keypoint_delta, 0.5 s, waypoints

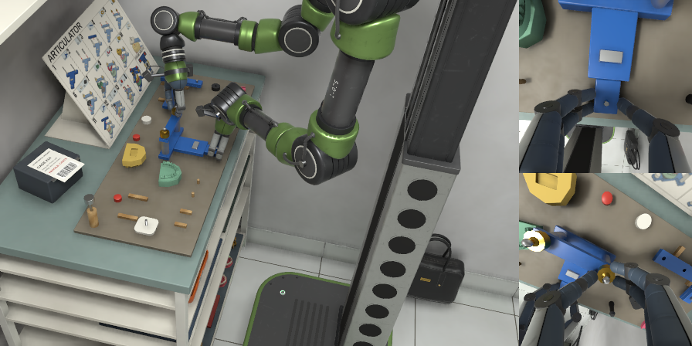R -154 983 1295, -1 100 0, -37 0 93, 18, tips 0 -19 144, 12 15 146, -12 17 146. L -35 1058 1219, -20 98 3, 20 1 98, 28, tips 0 24 145, 12 -21 145, -12 -21 146. Base. Camera 1947, 5 68 73, 100 -8 0

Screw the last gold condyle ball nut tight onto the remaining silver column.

R500499499496500516507501485t500505498i500495498m500495498 L500500499497500488503501516t500476490i500521491m500520493 B500500500
